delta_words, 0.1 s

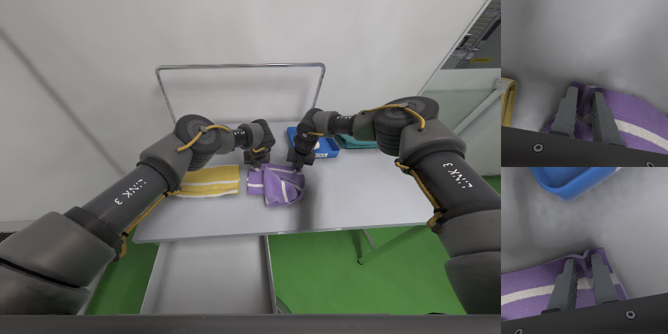R 219 585 541, 5 98 21, 97 0 -24, 18. L 23 585 564, -3 90 42, 100 0 8, 18. Base. Head 0 47. Camera 1403, 0 73 68, 100 0 0

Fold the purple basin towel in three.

R left 1 down 5 away 1 tipaway 0 close 3 L left 1 down 5 away 1 tipnear 1 close 3 B500500500 E499500
